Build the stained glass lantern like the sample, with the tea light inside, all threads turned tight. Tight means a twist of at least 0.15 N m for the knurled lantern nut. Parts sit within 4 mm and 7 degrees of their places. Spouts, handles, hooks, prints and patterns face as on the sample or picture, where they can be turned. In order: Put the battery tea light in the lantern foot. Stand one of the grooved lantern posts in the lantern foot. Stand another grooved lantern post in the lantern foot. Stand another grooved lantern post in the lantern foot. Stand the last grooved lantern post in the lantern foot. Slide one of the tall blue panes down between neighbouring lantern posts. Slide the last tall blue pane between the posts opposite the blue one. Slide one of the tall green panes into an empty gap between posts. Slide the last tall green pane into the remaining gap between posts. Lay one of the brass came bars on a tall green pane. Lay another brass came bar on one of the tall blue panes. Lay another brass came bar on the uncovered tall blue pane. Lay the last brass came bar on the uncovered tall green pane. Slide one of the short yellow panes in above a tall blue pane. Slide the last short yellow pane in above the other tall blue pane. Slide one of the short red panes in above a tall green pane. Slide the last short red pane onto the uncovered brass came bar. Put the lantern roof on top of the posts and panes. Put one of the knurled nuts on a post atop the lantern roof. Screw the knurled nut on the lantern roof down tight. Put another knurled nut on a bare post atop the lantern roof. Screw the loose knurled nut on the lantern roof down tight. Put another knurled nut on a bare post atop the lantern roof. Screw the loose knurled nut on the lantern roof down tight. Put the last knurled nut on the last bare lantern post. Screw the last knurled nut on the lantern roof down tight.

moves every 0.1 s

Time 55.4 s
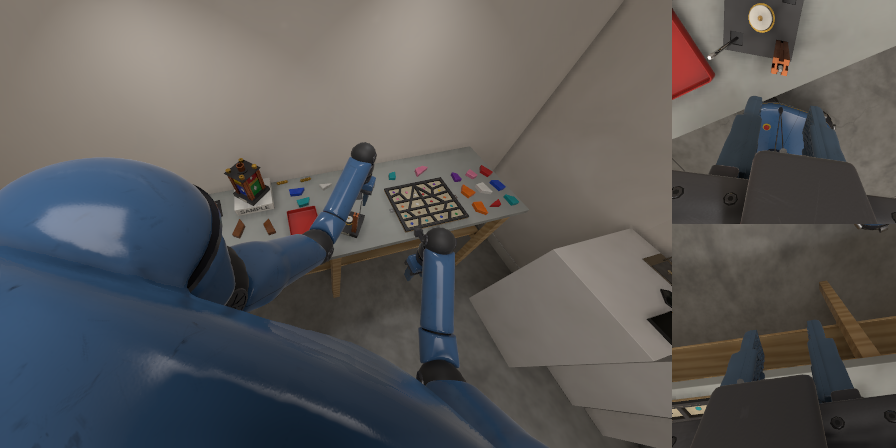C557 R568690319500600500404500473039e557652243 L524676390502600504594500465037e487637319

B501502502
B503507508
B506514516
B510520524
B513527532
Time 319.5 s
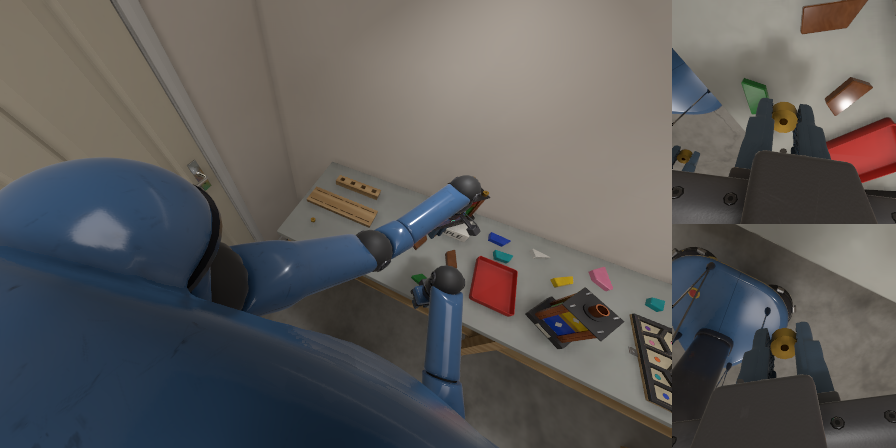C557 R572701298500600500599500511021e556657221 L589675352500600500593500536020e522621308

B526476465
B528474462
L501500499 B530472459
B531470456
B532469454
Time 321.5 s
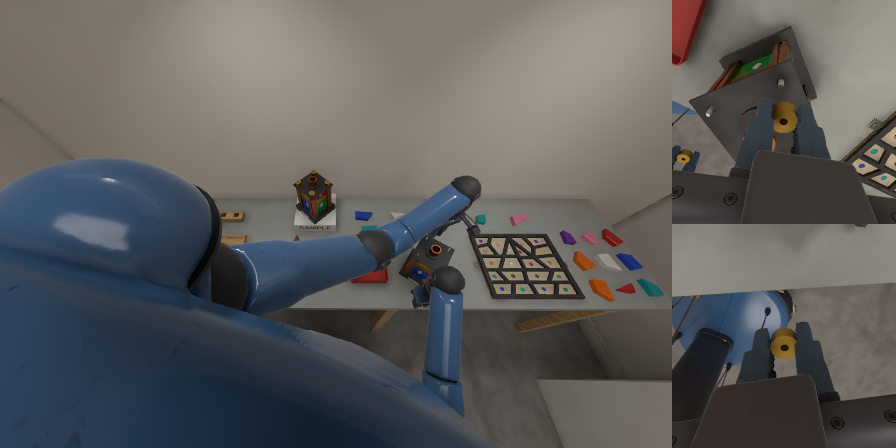C557 R572701298500600500599500511021e555657221 L589675352500600500593500536020e522621308

hold
hold
hold
L497500504500499500500
L494500507
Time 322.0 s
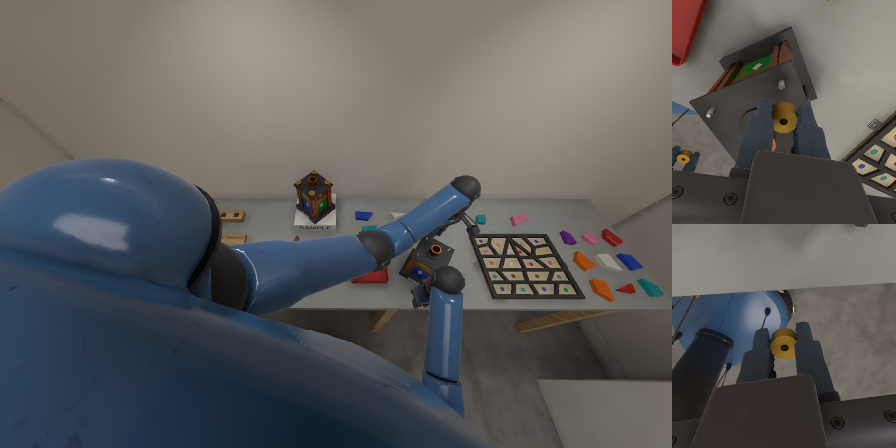C557 R572701298500600500599500511021e554657221 L588676352500600500593500536020e521621309

L495499505
hold
hold
hold
hold
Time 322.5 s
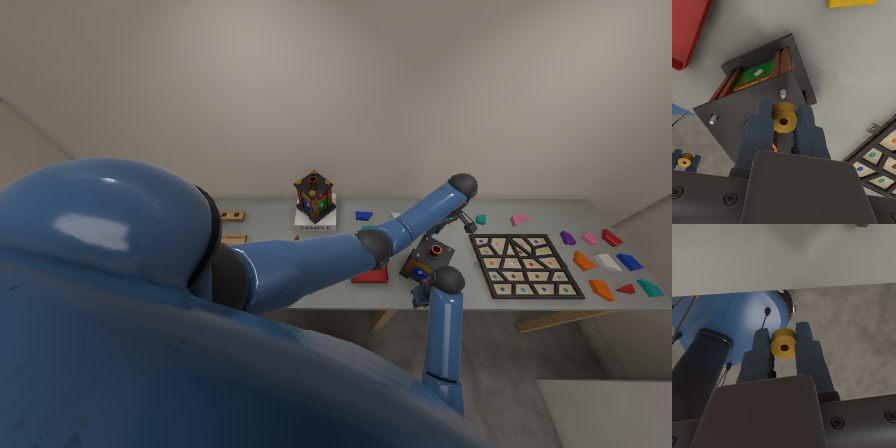C557 R572701298500600500599500511021e555657221 L587675354500600500593500536020e521622309

hold
L498500500
hold
hold
hold
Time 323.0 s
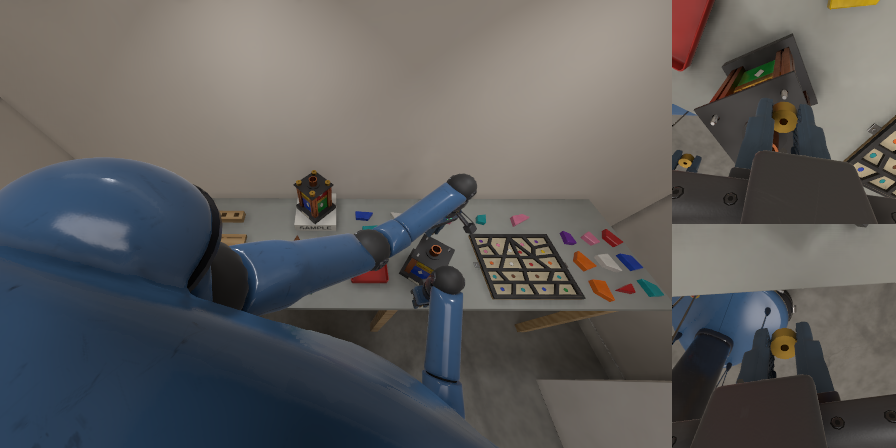C557 R572701298500600500599500511021e555657221 L587676354500600500593500536020e521622309

L500505499
L500510499
L500512499
L500511499
L500509499
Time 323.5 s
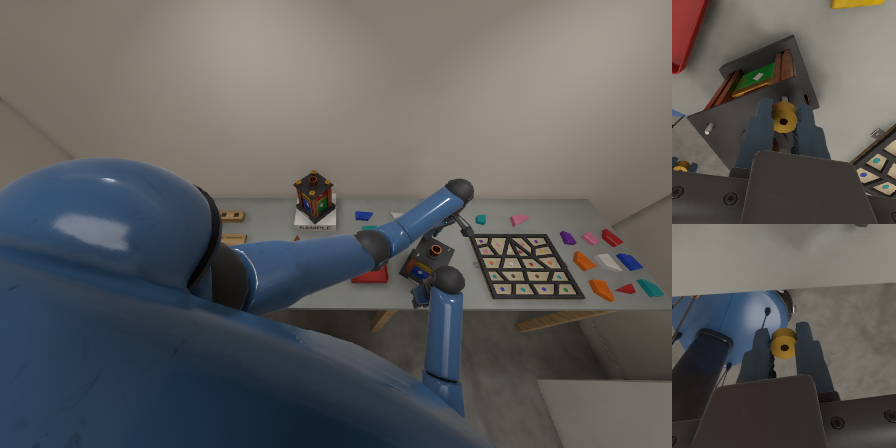C557 R572701298500600500599500511021e555657221 L587681353500600500593500536020e520622309

L500507500
L500506500
L500506500
L500506500
L500505500
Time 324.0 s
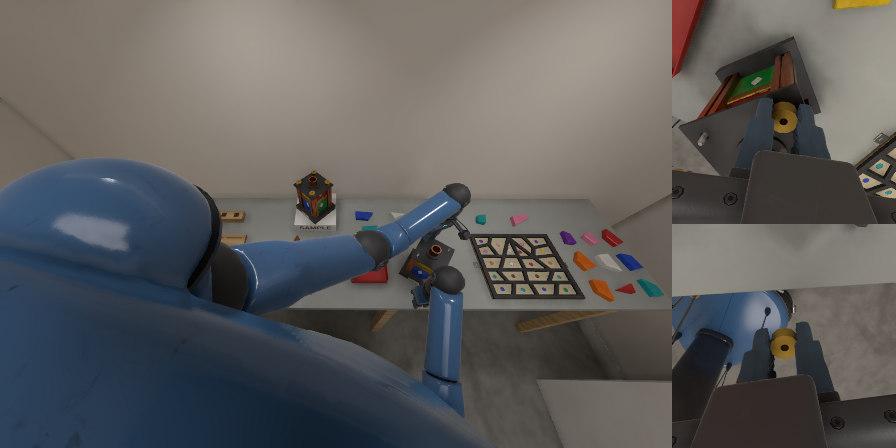C557 R572701298500600500599500511021e555657221 L587685353500600500593500536020e520622309

L499503500
hold
L499502500
hold
L500500500
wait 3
L500500500500500500511
hold
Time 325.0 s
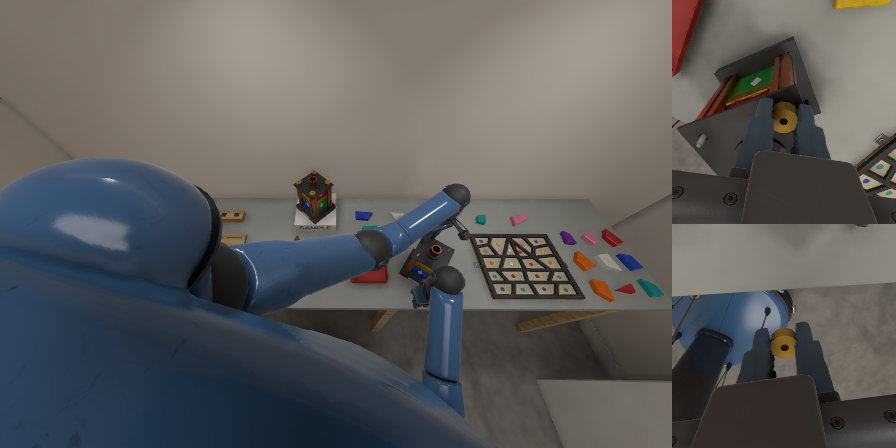C557 R572701298500600500599500511021e555657221 L587685353500600500593500536020e521622309

hold
hold
hold
L499500501
L497500502500500500469
hold
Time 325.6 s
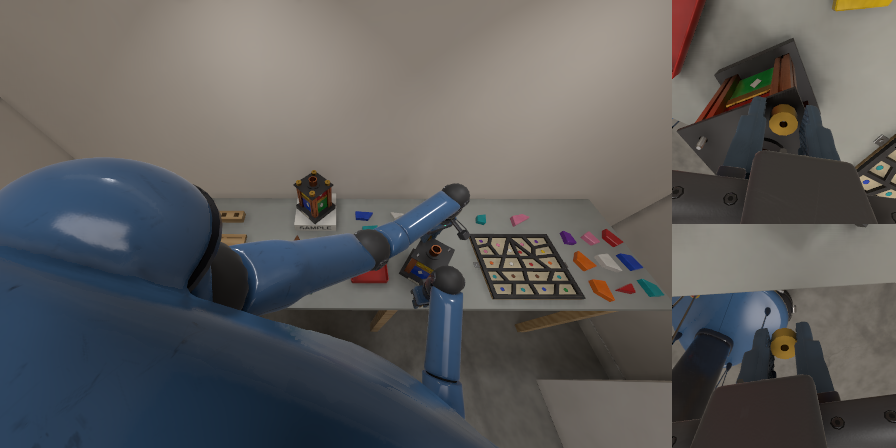C557 R572701298500600500599500511021e555657221 L587685354500600500593500536031e520622309

L499500500
hold
hold
hold
hold
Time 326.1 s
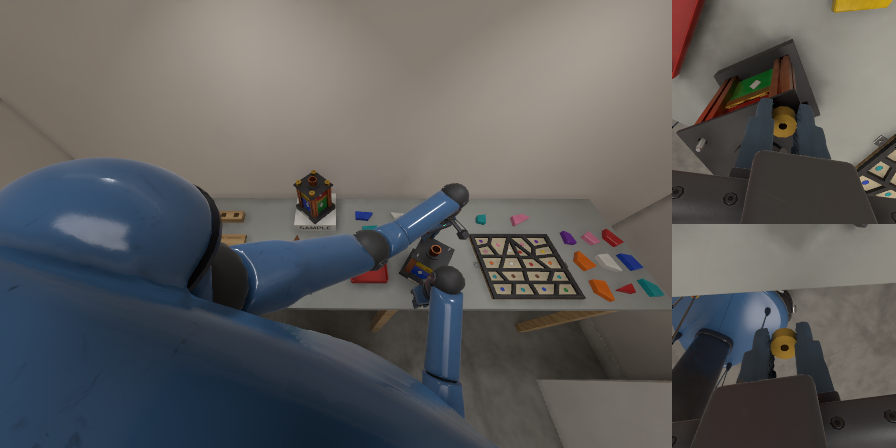C557 R572701298500600500599500511021e554657221 L586685354500600500593500536020e520622309

hold
L499500499500523501500
L499500499500546501500
L498500499500554500500
L498500499500555500500
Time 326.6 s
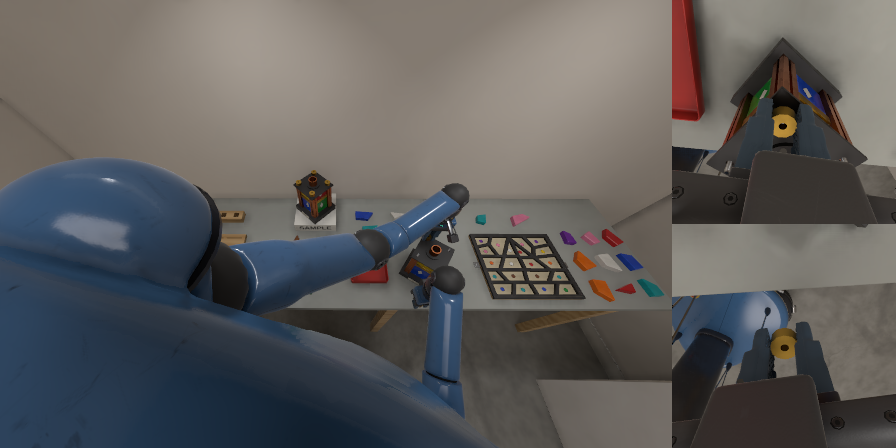C557 R572701298500600500599500511021e555657221 L587685354501600500598499483020e520622309

L498500499500556500500
L497500499500556500500
L497500499500555500500
L497500499500555500500
L497500499500555500500
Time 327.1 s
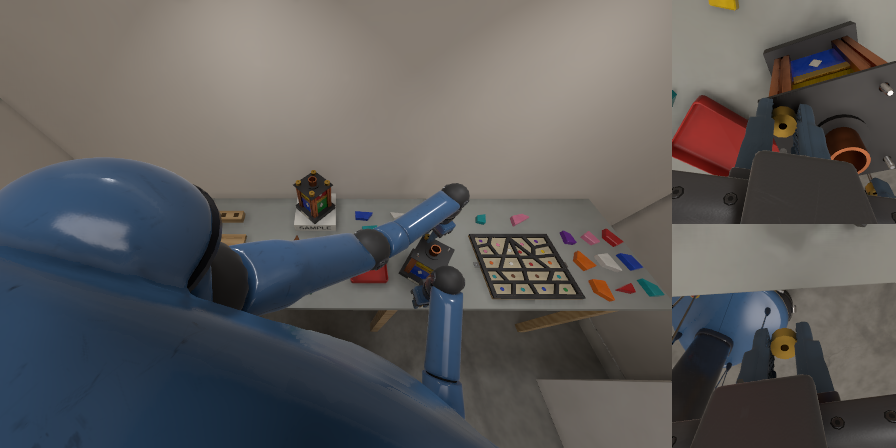C557 R572701298500600500599500511021e554657221 L587685354500600500534500406020e520622309

L496500500500555500500
L496500500500555500500
L496500501500555500500
L496500501501555500500
L496500501501555500500
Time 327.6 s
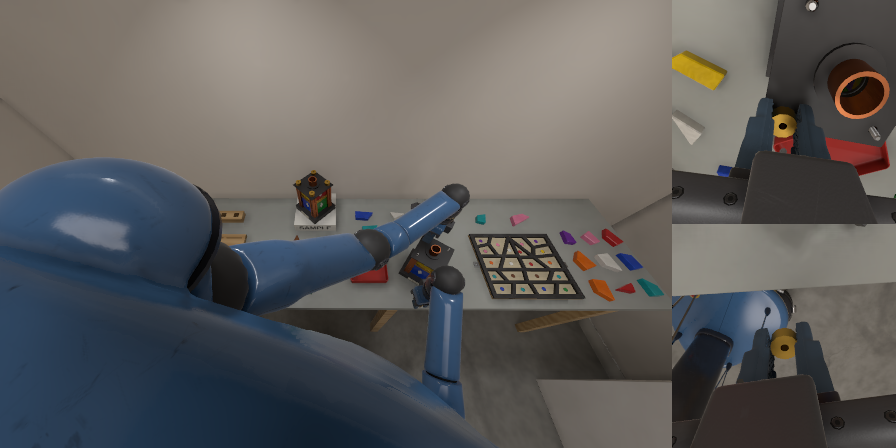C557 R572701298500600500599500511021e554657221 L587685354500600500436500423020e520622310

L497500502500555500500
L497500502500556500500
L497500502501556500500
L497500503501555500500
L498500503500555500500
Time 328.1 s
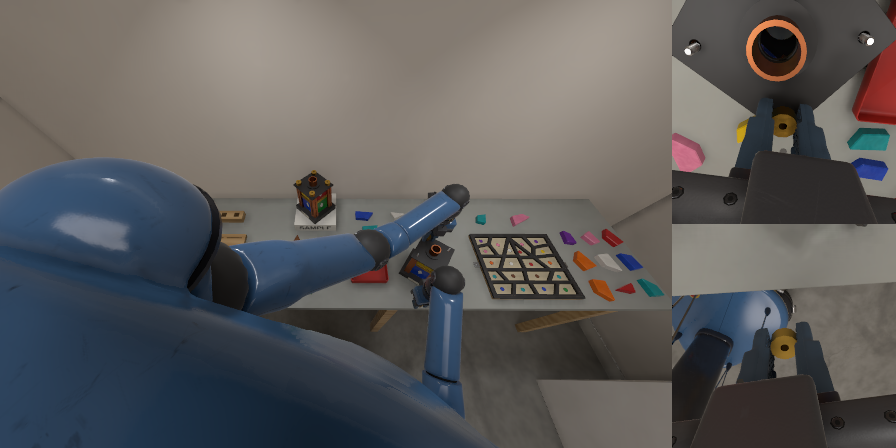C557 R572701298500600500599500511021e555657221 L587685354500600500402500518020e520622309

L498500503500551500511
L498500502500531500500
L499500502500507500500
L499500502500479500500
L499500502501456500500
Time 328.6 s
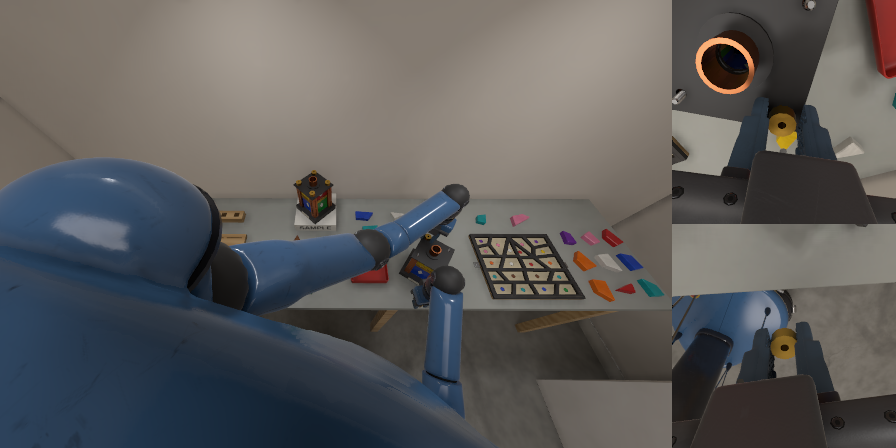C557 R572701298500600500599500511021e555657221 L586685354500600500413500549031e520622310

L499500501500447500500
L500500500500445500500
L500499499500445500500
L500499499500446500500
L500500500500445500500
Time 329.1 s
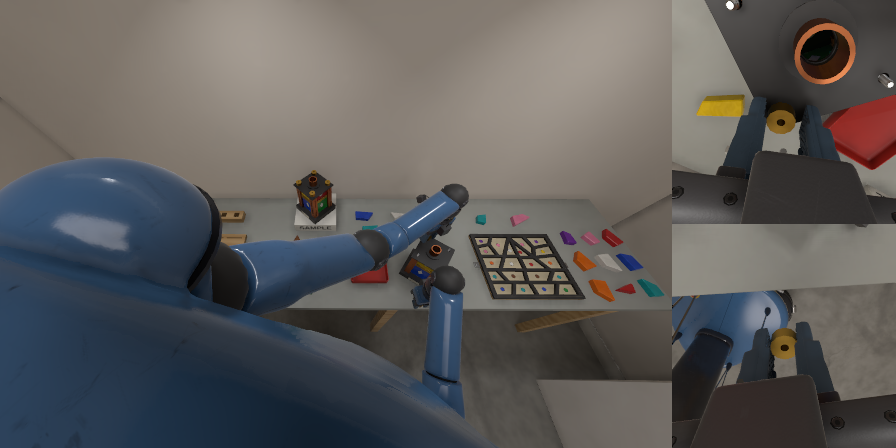C557 R572701298500600500599500511021e555657221 L586686354500600500413500451031e520622309

L500500500500445500500
L500499500500445500500
L500499500500446500500
L500499500500446500500
L500500499500445500500
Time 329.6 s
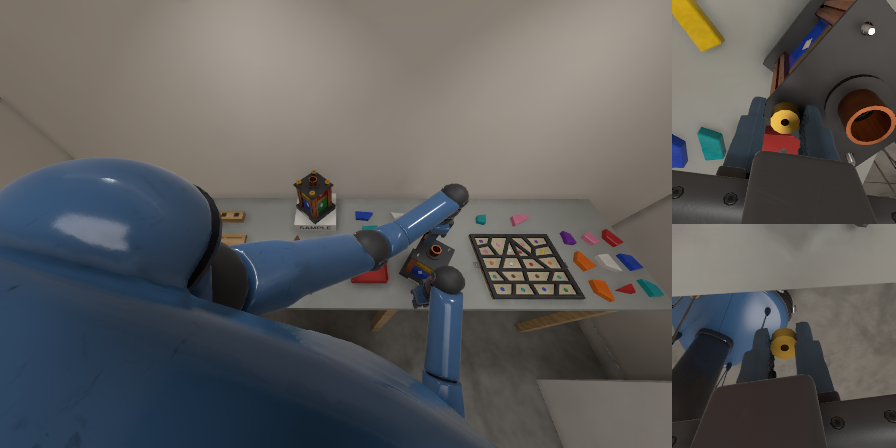C557 R572701298500600500599500511021e555657221 L586685354500600500499500400031e520622309

L500500499500445500500
L500500500500445500500
L500499500500445500500
L500499500500446500500
L500500500500446500500
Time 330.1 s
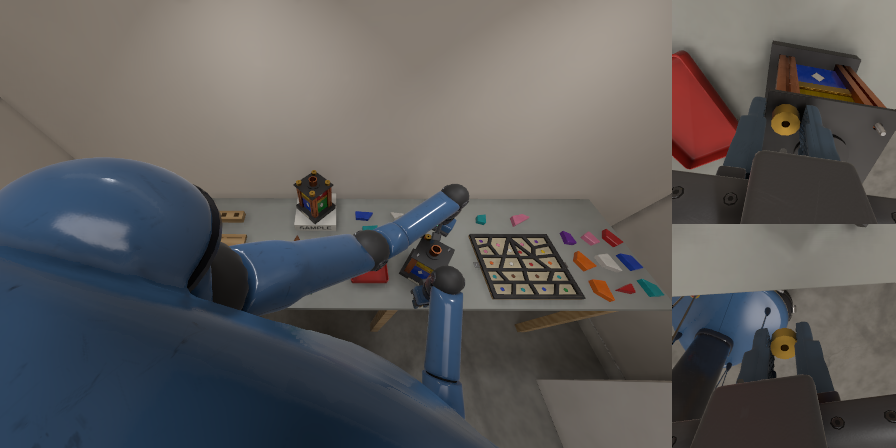C557 R572701298500600500599500511021e555657221 L586685354500600500586500449031e520622309

L500500500500445500500
L500499500500445500500
L499499500500445500500
L499500500500445500500
L500500500500445500500
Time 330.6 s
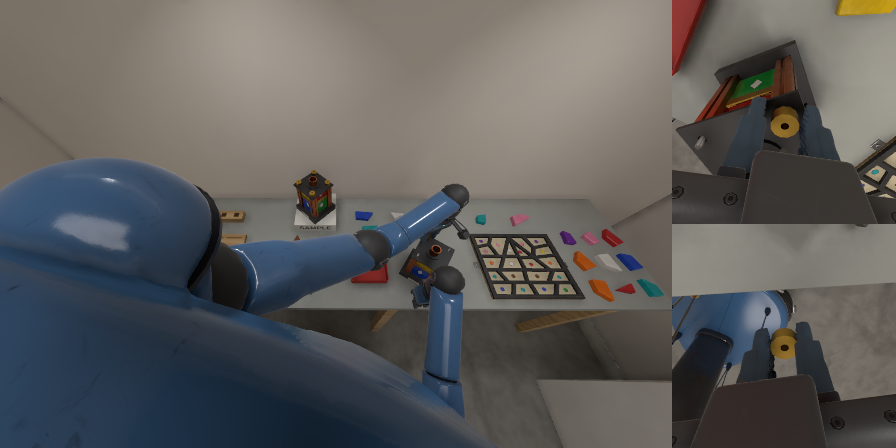C557 R572701298500600500599500511021e555657221 L586685354500600500587500549031e520622309

L500500500500446500500
L500500499500446500500
L500500499500445500500
L500500500500448500469
L500500500500466500500
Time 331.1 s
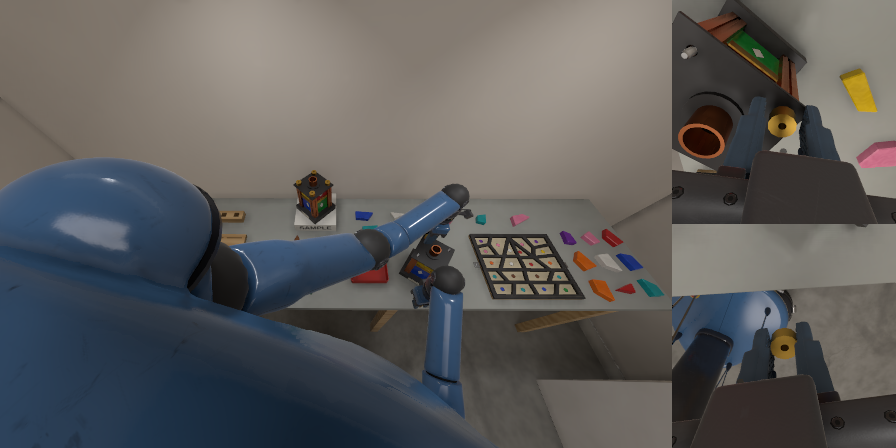C557 R572701298500600500599500511021e555657221 L587686354500600500503500600031e520622310

L500499500500484500500
hold
hold
hold
hold
hold
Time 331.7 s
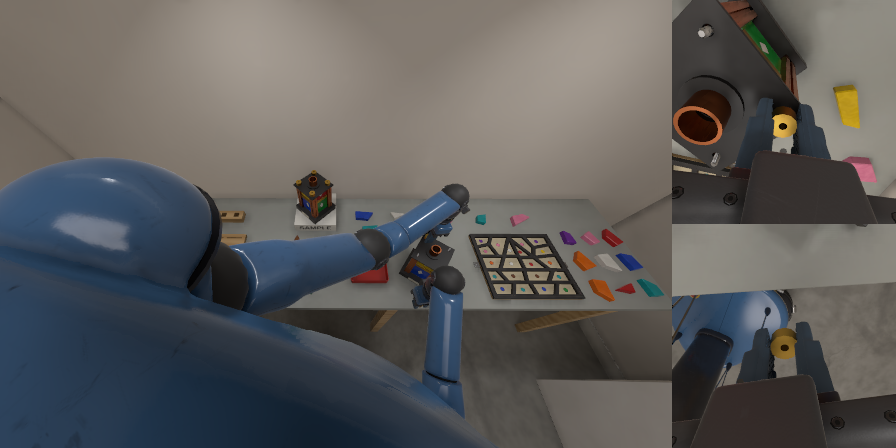C557 R572701298500600500599500511021e555657221 L586686354500600499489500599020e521622310

L500499501501522499500
L500499501501544499500
L500500501500552500500
L499500500500552500500
L499500500500552500500
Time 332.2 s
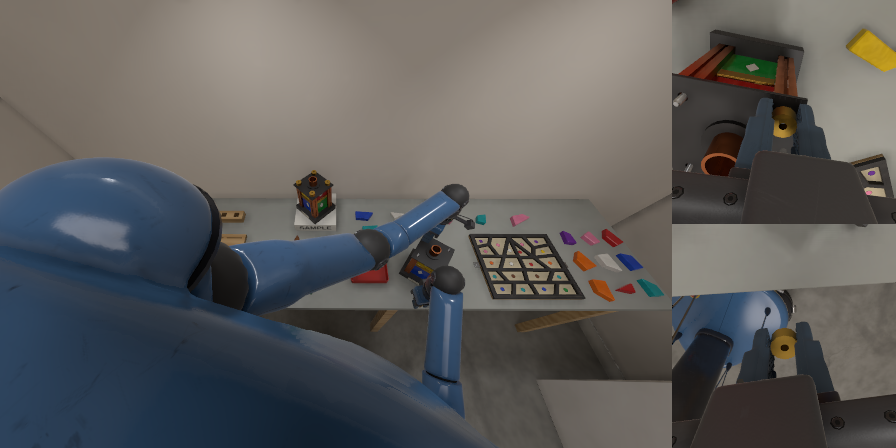C557 R572701298500600500599500511021e555657221 L587686354500600500565500576020e520622309

L499500500500553500500
L499500500500553500500
L499500499500552500500
L499500499500552500500
L498500499500552500500
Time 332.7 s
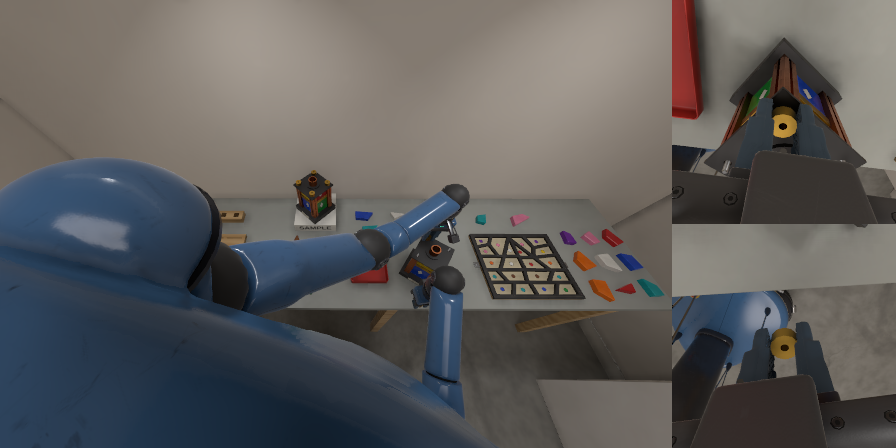C557 R572701298500600500599500511021e555657221 L587686354500600500599500486020e520622309

L498500499500552500500
L498500499500552500500
L497500499500552500500
L497500499500553500500
L497500499500552500500
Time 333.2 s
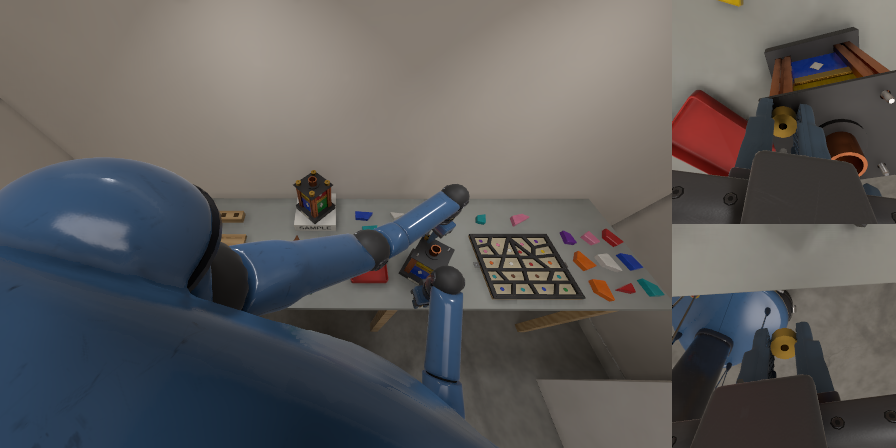C557 R572701298500600500599500511021e554657221 L587686354500600500541500409020e520622309

L497500500500552500500
L497500500500552501500
L497500500500552501500
L496500501500552500500
L496500501500552500500
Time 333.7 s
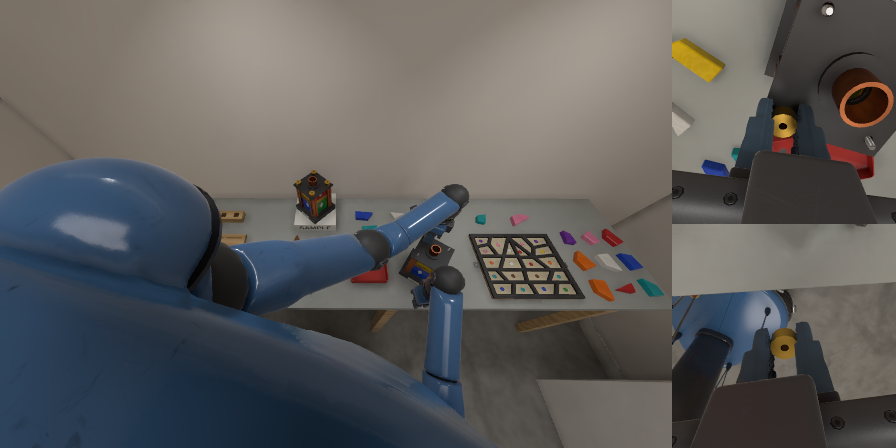C557 R572701298500600500599500511021e554657221 L587686354501600500446500416020e520622309

L497500501500552501500
L497500501501552501500
L497500502501552500500
L497500502500553500500
L497500502501552500500
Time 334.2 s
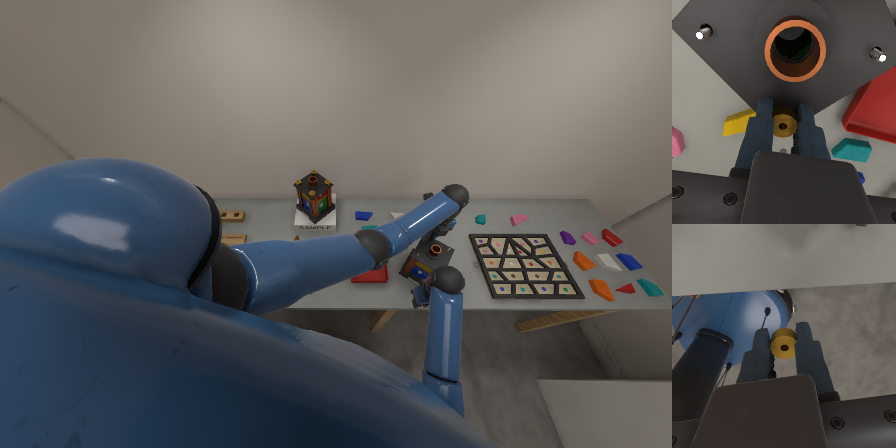C557 R572701298500600500599500511021e554657221 L587686354500600500400500500020e520622310

L498500502501552500500
L498500502500552500500
L498500502500548500511
L499500502500530500500
L499500502500506500500
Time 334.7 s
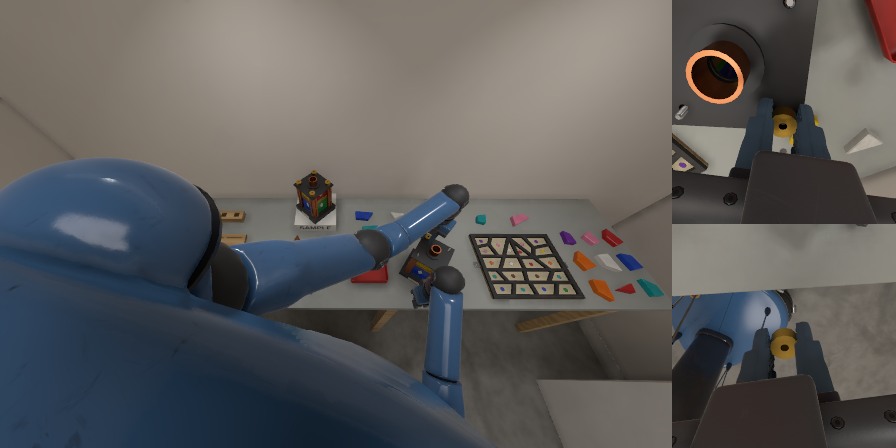C557 R572701298500600500599500511021e555657221 L587686354500600500427500569020e520622310

L499500502500478500500
L499500502500456500500
L500500500500447500500
L500500499500445500500
L500499499500445500500
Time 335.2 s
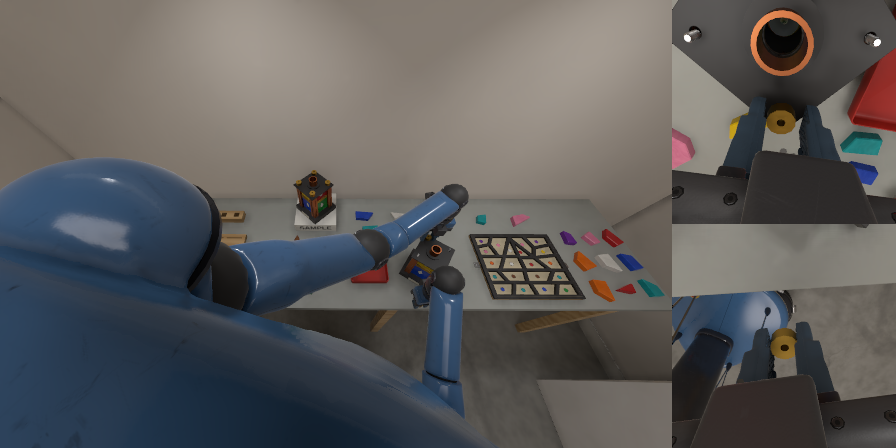C557 R572701298500600500599500511021e555657221 L586686354500600500401500489031e520622309

L500499499500445500500
L500500499500445500500
L500500500500445500500
L500499500500446500500
L500499500500446500500
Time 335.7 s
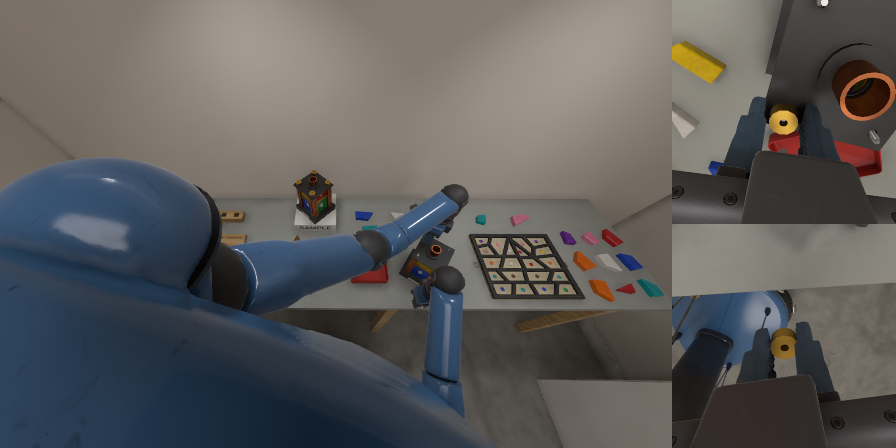C557 R572701298500600500599500511021e555657221 L587686354500600500459500409031e520622309

L500500500500445500500
L500500500500445500500
L500499500500446500500
L499499500499445500500
L499499500499445500500
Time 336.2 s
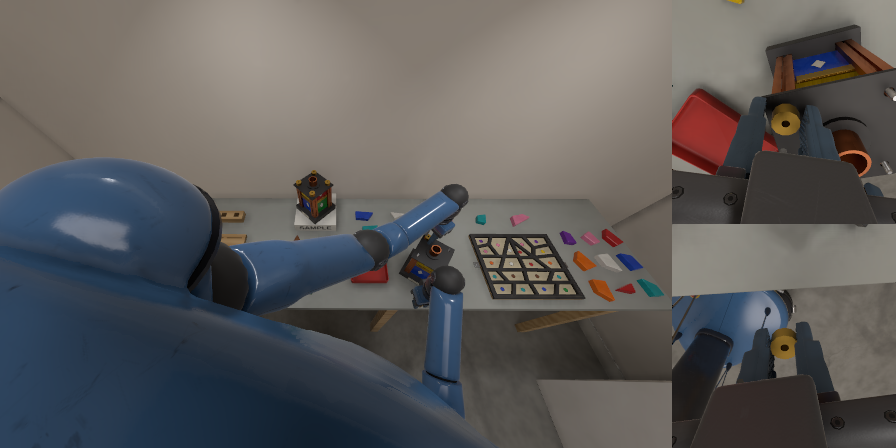C557 R572701298500600500599500511021e555657221 L586686354500600500559500419031e520622309

L500500500500446500500
L500500499500446500500
L500500499500445500500
L500500500500445500500
L500499500500445500500
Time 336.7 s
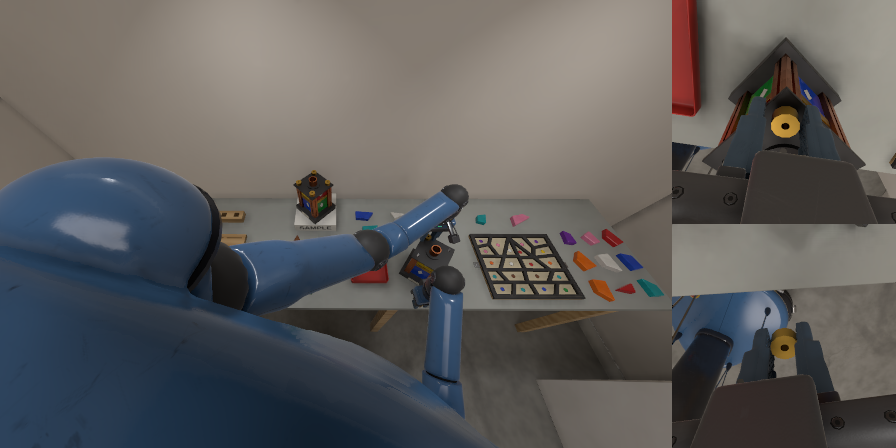C557 R572701298500600500599500511021e555657221 L586686354500600500599500510031e520622309

L500499500500445500500
L500500500500445500500
L500500500500446500500
L500500500500446500500
L500500500500445500500
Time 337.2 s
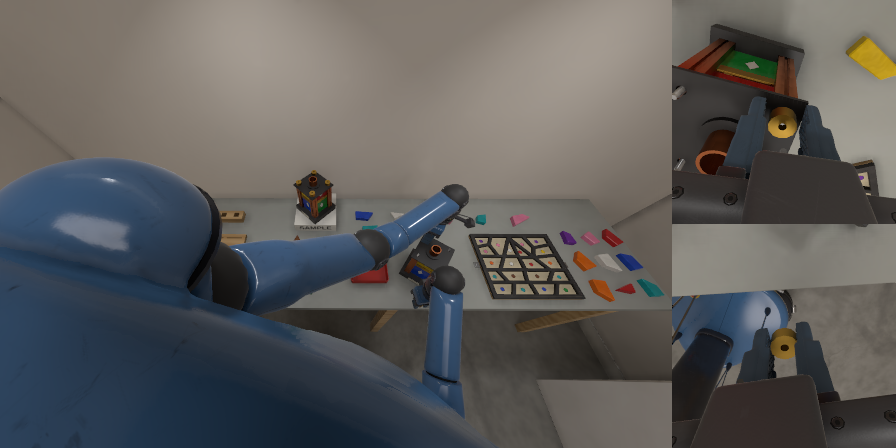C557 R572701298500600500599500511021e555657221 L587686354500600500541500591031e520622309

L499500499500448500469
L499499499500466500500
L500499500500484500500
hold
L500500500
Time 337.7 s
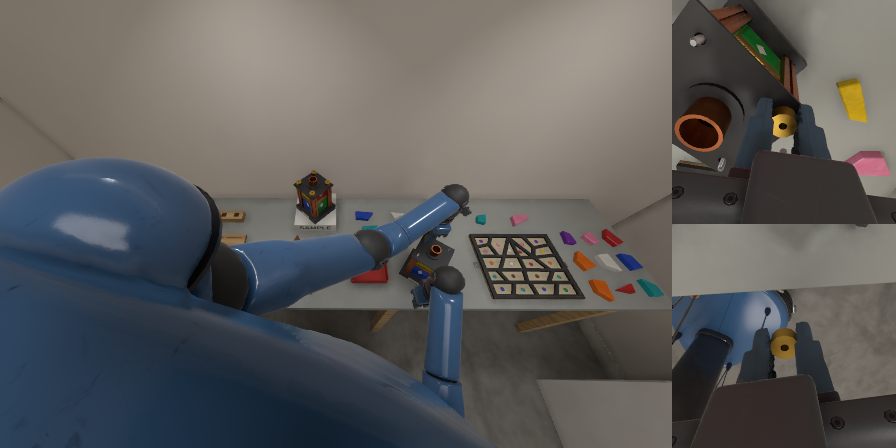C557 R572701298500600500599500511021e555657221 L587686354500600500498500600020e520622309

hold
hold
hold
hold
L500500501500523500500
L500500501500546500500
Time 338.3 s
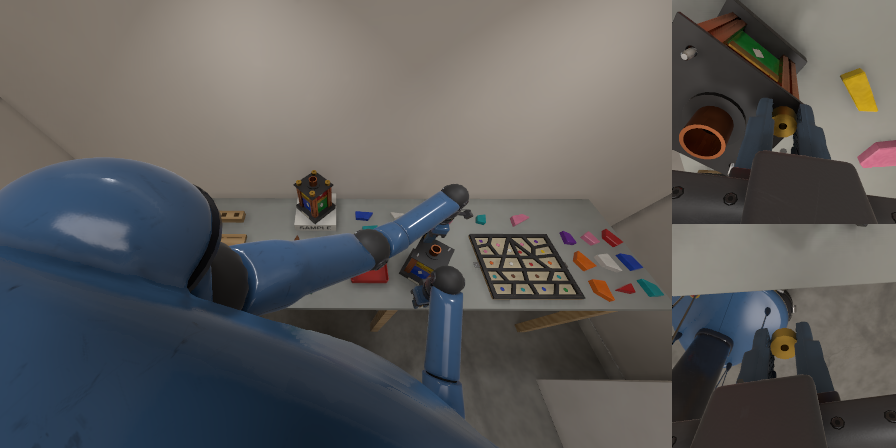C557 R572701298500600500599500511021e555657221 L587686354500600500522500597020e520622310

L500500500500554500500
L500500500500555500500
L499500500500555500500
L499500500500555500500
L499500499500555500500
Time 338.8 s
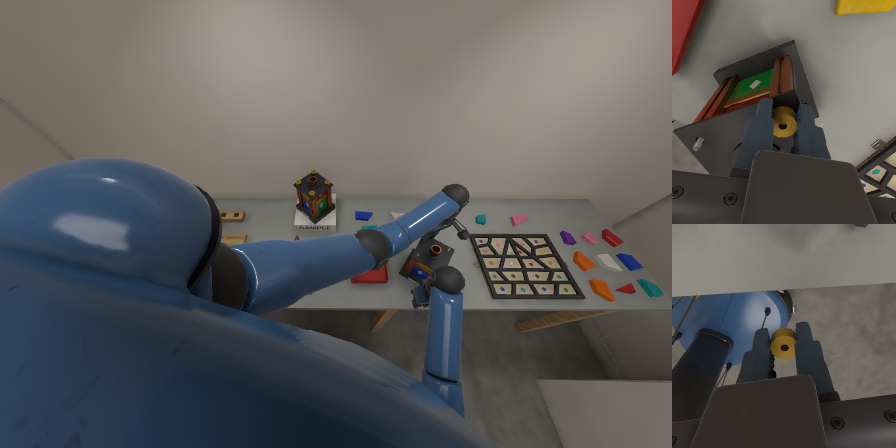C557 R572701298500600500599500511021e555657221 L586686354500600500596500529020e520622309

L499500499500554500500
L498500499500554500500
L498500499500555500500
L498500499500555500500
L498500499500555500500
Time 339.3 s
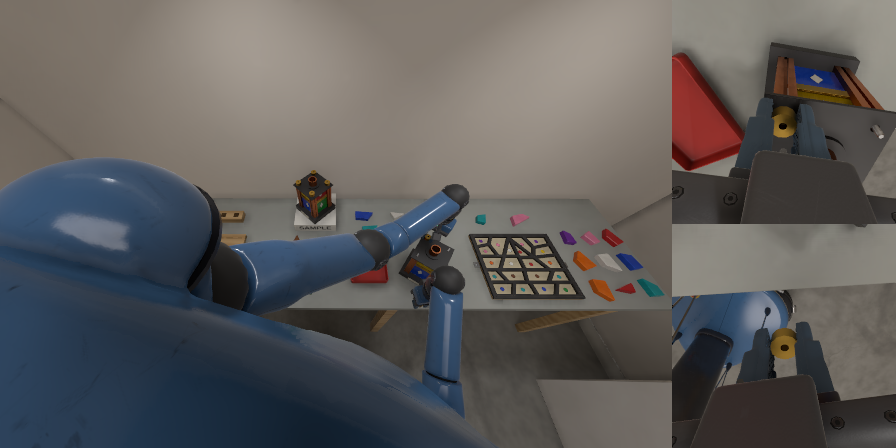C557 R572701298500600500599500511021e554657221 L587686354500600500574500432020e520622309

L497500499500555500500
L497501499500555500500
L497501500500555501500
L497501500500554501500
L496501500500554501500
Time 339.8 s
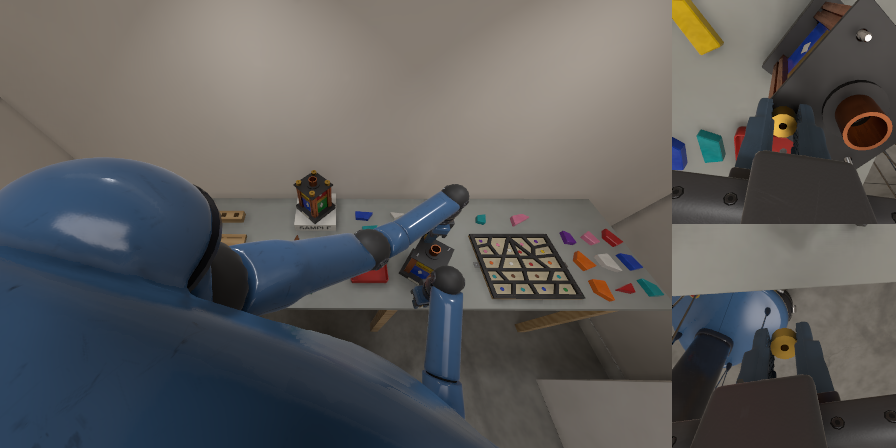C557 R572701298500600500599500511021e555657221 L587686354501600500478500402020e520622310

L496501501500555501500
L496501501500555501500
L497501501500554500500
L497501502500554500500
L497501502500555500500
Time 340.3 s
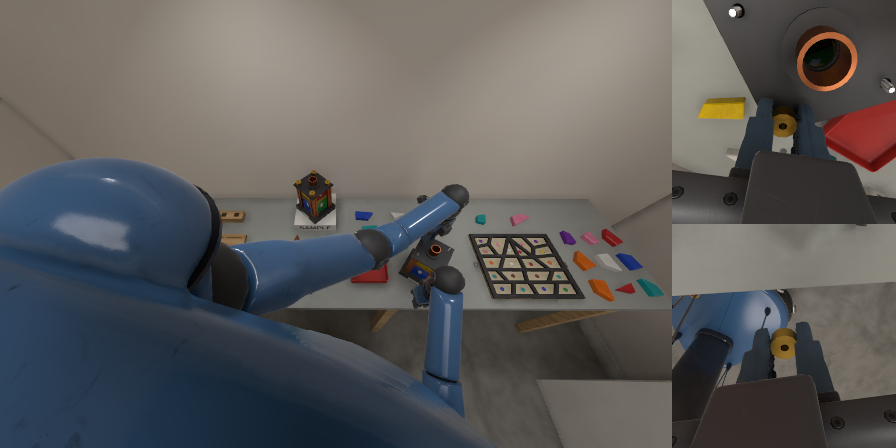C557 R572701298500600500599500511021e555657222 L587686354500600499405500470020e520622310

L497501502501555500500
L498501502501555500500
L498501502500554500500
L498501502500550500511
L498501502500531500500
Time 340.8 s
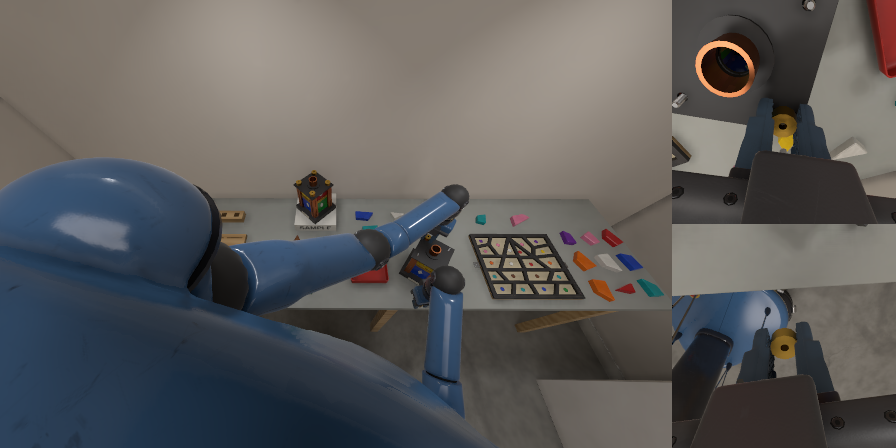C557 R572701298500600500599500511021e555657222 L587686354500600500422500562020e521622310

L499501502500507500500
L499501502500478500500
L499500501500456500500
L500499500500447500500
L500499499500445500500
